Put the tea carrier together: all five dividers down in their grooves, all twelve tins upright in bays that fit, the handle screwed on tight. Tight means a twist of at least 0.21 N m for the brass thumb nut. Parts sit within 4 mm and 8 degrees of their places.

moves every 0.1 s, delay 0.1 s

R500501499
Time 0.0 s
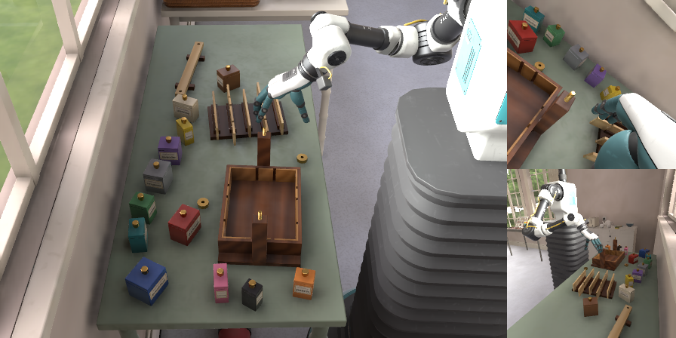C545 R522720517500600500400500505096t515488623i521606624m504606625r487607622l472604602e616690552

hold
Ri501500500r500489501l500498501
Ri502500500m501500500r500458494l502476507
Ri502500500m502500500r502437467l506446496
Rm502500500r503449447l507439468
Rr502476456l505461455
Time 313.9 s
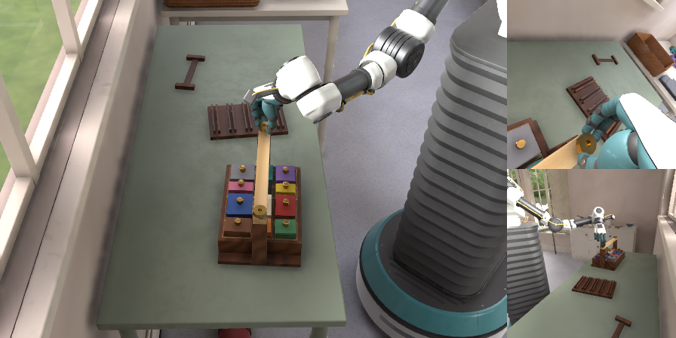C545 R511714503500600500451500587021t514529624i524565625m506563625r490542556l478542551e588680527

R500499499500492501500t501502500i500499500m500499500
R500499499500483501500t500499500i500501500m500501500r500499500
R500500499499472500500t500497500i500503500m500503500
R500500499499461500500t500497500i500503500m500504500
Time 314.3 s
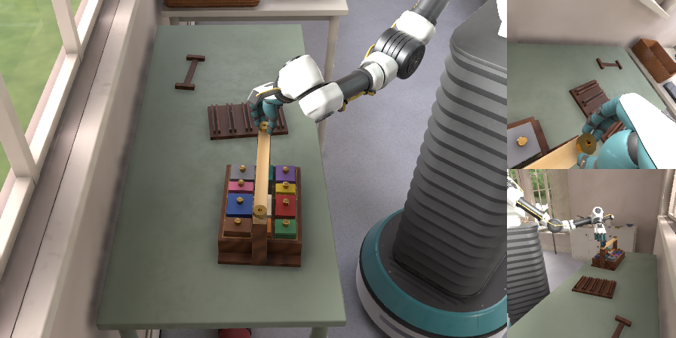C545 R511714503500600500443500582023t514528625i524566626m506564626r490542556l478542551e590683528

R501500500500453500500
R502500500500448501500
R502500501500446501500r500500503l500498503
R501500501500445500500t501500500m500501500r500499503l500499503
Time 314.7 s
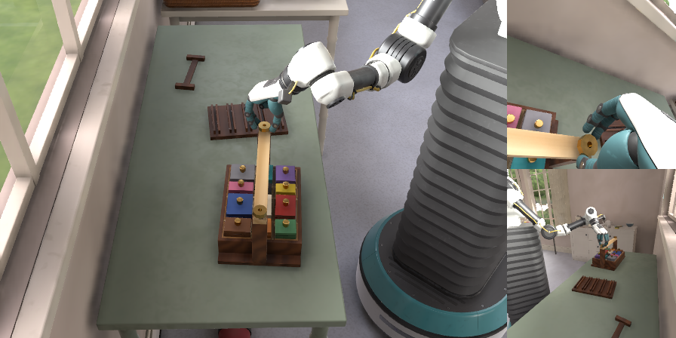C545 R511714503500600500407500536029t514525624i524569626m506568626r490542556l478542551e595693540

R501500501500445500500r500499507l501498506
R501500500500445500500l500500503
R501501500499445500500l500500503
R501500500499446500500r500500502l500500502
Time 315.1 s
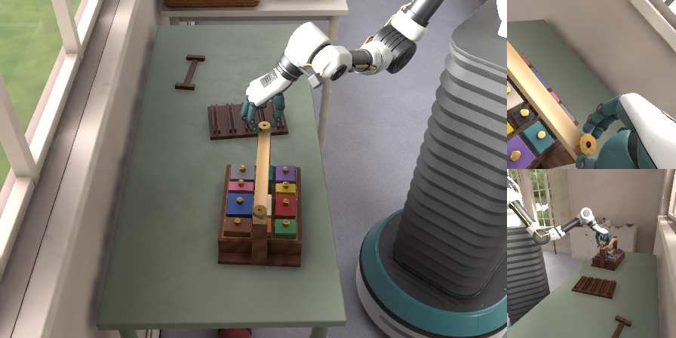C545 R511714503500600501407500463029t515525624i524569626m506569626r490540563l478540556e592696558

R501500500499446499500r500500502
R501500500500445499500r500500502
R501500500500446499500l500500501
R501500500499446499500
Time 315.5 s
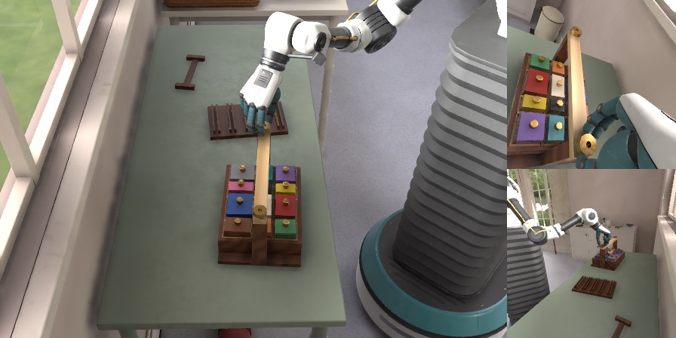C545 R511714503500600501456501410029t515525624i524569626m506569626r490540565l478540558e581690571

R501499500499449499500
R501499500499455499500t500505500i500494500m500494500l501499501
R501499499499465499500
R502500500500478500500t500505500i500493500m500494500
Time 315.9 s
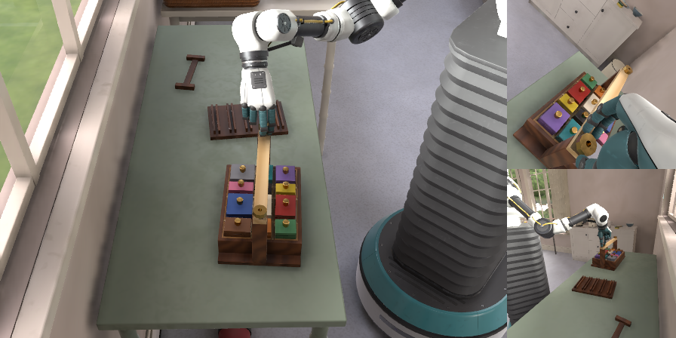C545 R511714503499600500522501402027t515526624i524568626m506568626r490540566l478540559e571679564

R501500500500496500500t500500499i500498499m500494499
R502501501500512500500t499505499i500497499m500498499
R501501501500528500500t500511497i499495498m500497498r500500498l500500498
R501500501500539500500t501515496i499494498m500495497r500500497
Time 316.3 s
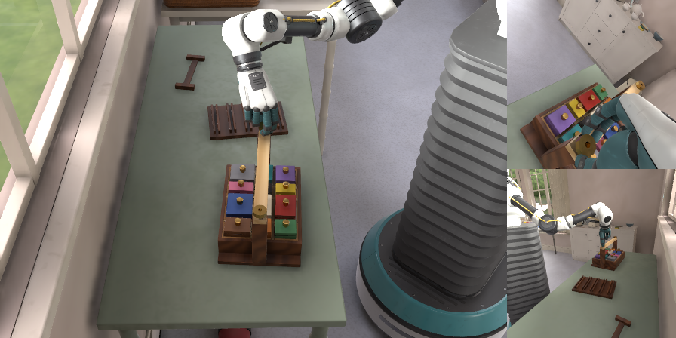C545 R511714503500600500533500406023t515525625i524563626m506563626r490540566l479539560e570677560

R501500501500548500500l501500497
R501500500500552500500t502512497r500500497
R501500499500554500500i499493498m500493497r500500497l501501497
R502500499500554501500
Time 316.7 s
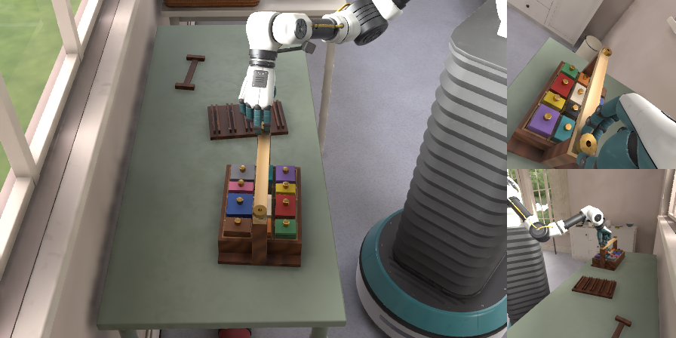C545 R511714503500600500475500403021t515528624i524564625m506564625r490540563l479539557e578686571

R502500499500555501500r500500497l500500498
R501500499500555500500l500500498
R501500499500556500500r500501497l500500498
R501500499501555500500
